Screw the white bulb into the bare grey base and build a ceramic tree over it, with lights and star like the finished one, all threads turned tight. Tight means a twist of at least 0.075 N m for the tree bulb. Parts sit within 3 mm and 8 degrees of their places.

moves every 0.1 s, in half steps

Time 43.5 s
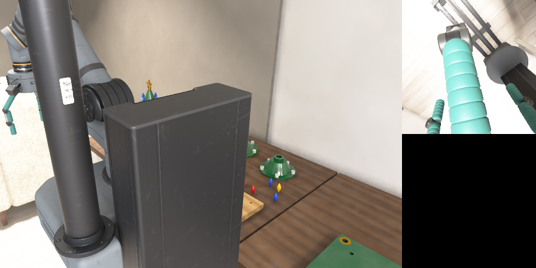C524 R359609490499600500575501566128e402511456

hold
B501500498
B503500491
B507500482
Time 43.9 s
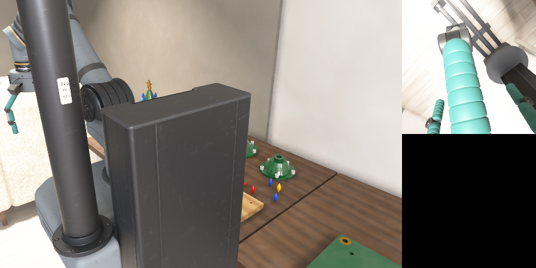C524 R361609492499600500576501565128e403511457

B511500472
B514501463
B518502455
B521502448
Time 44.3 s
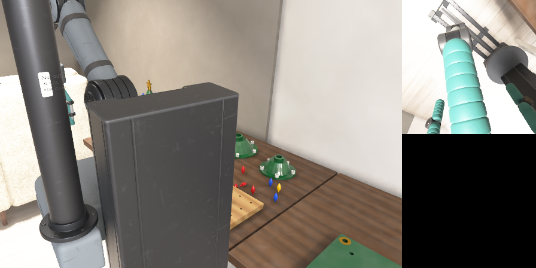C524 R368609507499600500582501557128e407511469

B524503442
B526504436
B529506430
B530509426
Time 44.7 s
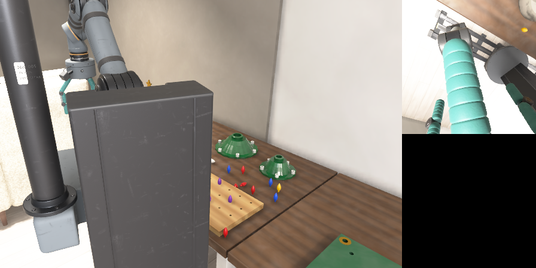C524 R389609537499600500593501537128e416511488

B531511423
B532512420
B532515419
B530518419
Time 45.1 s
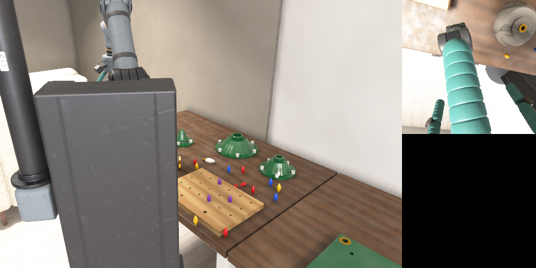C524 R415609562499600500599501514128e430511508

B529518421
B527519423
B524521425
B522520429
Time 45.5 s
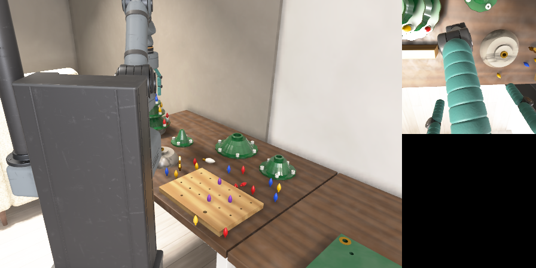C524 R442609576499600500600501490128e444511521

B519519434
B515518441
B513517447
B510514455
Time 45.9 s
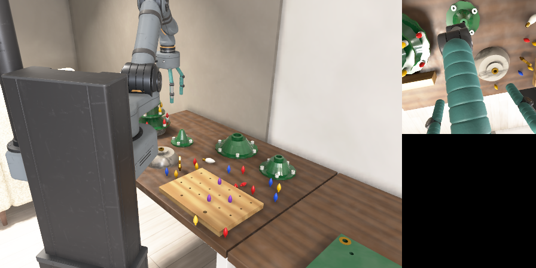C524 R462609581499600501596501473128e456511527

B508512462
B506509471
B504507480
B502504489
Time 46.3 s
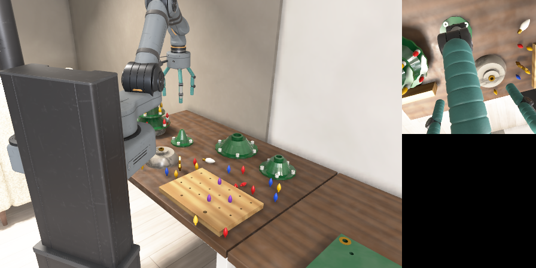C524 R472609582499600501594501465128e462511528

hold
hold
hold
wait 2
R500502500
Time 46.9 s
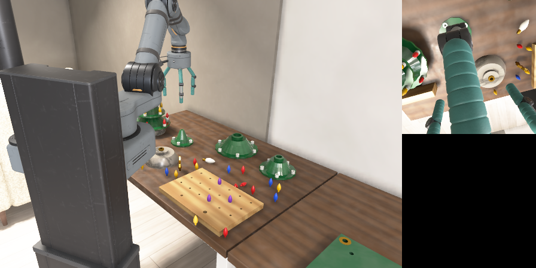C524 R472609582500600501594501465128e463511528

R500512500e500512500
R500526500e500528500
R500540500e500540500
R500548500e501544503
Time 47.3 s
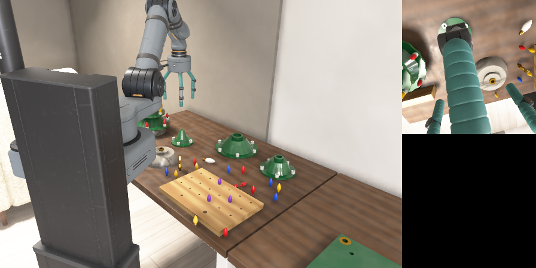C524 R472614582500600501594501465128e463516528

R500552500e501544503
R500544500e501542503
R500540500e500540500
R500538500e500540500
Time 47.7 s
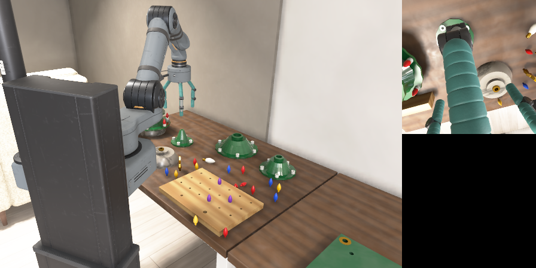C524 R472625582500600501594501465128e463526529

R500542500e500540500
R500540500e500540500
R500540500e500540500
R500538500e500540500
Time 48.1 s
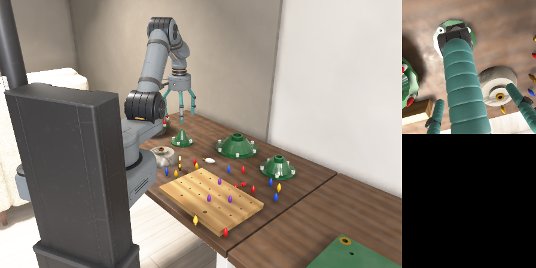C524 R472634582500600501594501465128e463535529

R500538500e500540500
R500534500e499538497
R500526500e500534496
R500512500e499520497
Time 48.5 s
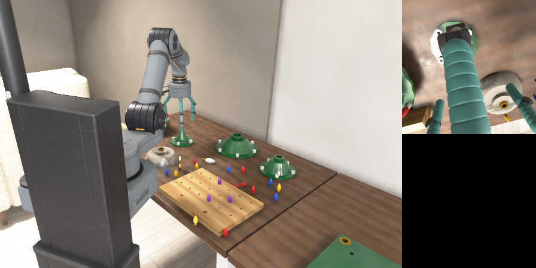C524 R472641582500600501594501465128e463543528

hold
hold
hold
hold
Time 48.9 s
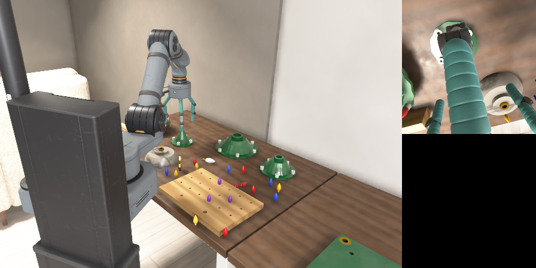C524 R472641582500600501594501465128e463544528

R504498495499510502460
R507494490499524506460
R514494484500542511460
R517496481498554514460
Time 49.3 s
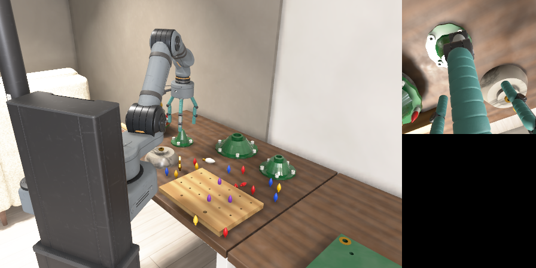C524 R474640580494600501583505444109e465543527

R518498480495560515460
R519500478493560515460
R519500478493560516460
R519500478491560516460
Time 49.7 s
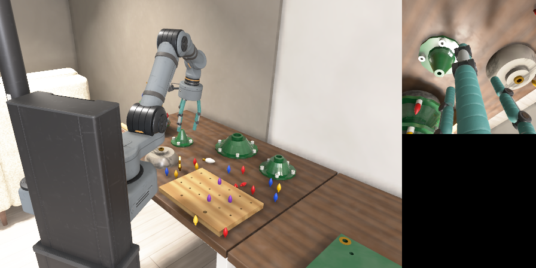C524 R478640575482598501548510413072e472542524

R521502479489560515461
R519504478486560516500
R519504478485558515500
R519504478485558515500
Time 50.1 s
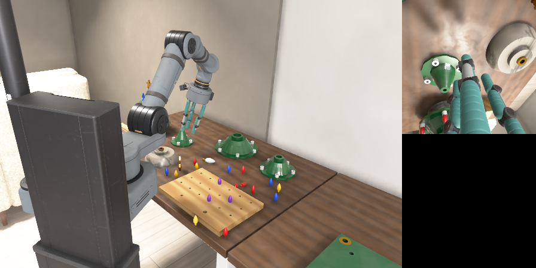C524 R483640570471596501504503400038e478544522

R518504480482558516500
R519504478479556517500
R521504479477556516500
R519506478477556516500
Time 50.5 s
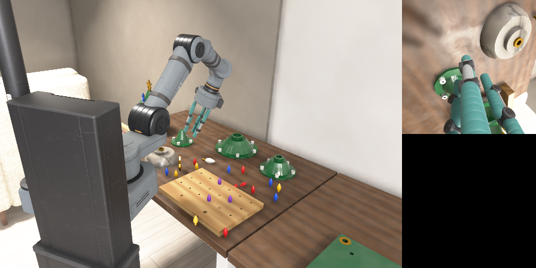C524 R487641565460592502462485409038e486546521

R519506478476556515500
R521506479474554515500
R520506480471552516500
R518506480471552516500
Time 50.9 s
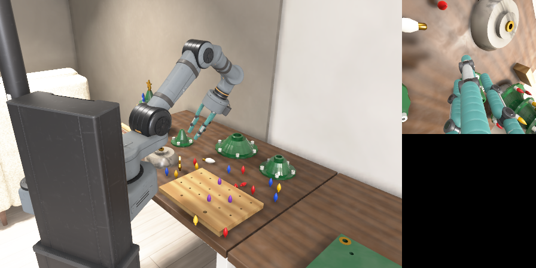C524 R491643561450586502432462437038e494550520

R519506478469552515500
R519506478467552516500
R521508479466550518500
R521508479464548517500
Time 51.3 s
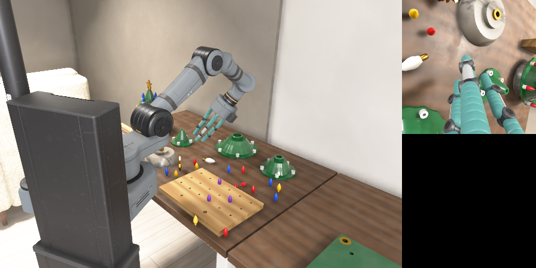C524 R496644556440580502422442479038e502556518

R521508479462548516500
R519508478462548516500
R519508478460546515500
R519510478460544515500
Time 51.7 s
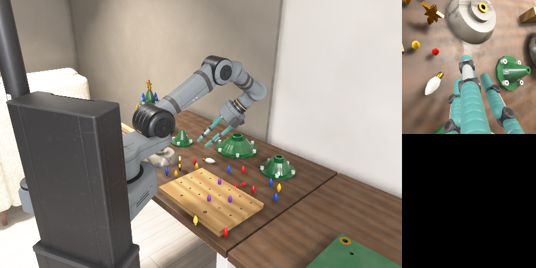C524 R500646551431573502430433526038e510563516

R520510480458542516500
R521512479456542515500
R521514479456542515500
R519516478455540517500
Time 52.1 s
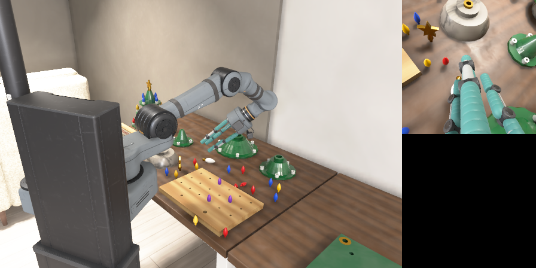C524 R504648547425566503450440562038e518573514

R518518480458536516500
R516520483461530513500
R509520489472520509500
R505518494487510505500
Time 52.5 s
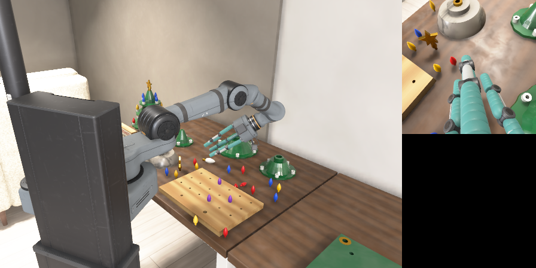C524 R508653543419558503473458587038e523584511

R502510496495504502500
hold
hold
R500512500
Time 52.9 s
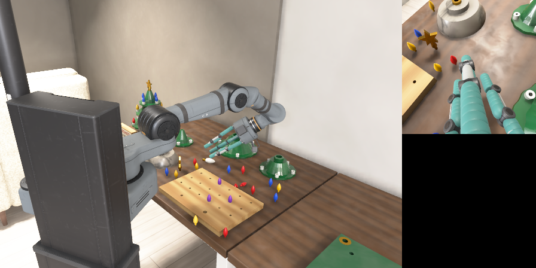C524 R508653543418557503474459587038e524585511

R502524501
R502532501
R500534500
R500528500
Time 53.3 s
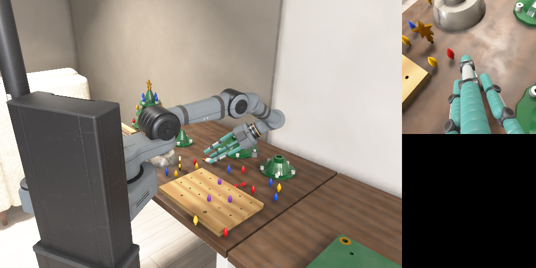C524 R508660543418557503474459587038e525591511

R500520500
hold
hold
hold
R500504500500500500490
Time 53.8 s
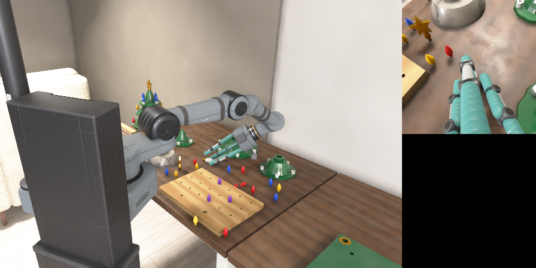C524 R508662543418557503474459587038e525593511

R500504500500500500490
R501502498500500500486
hold
R500498500500500500500
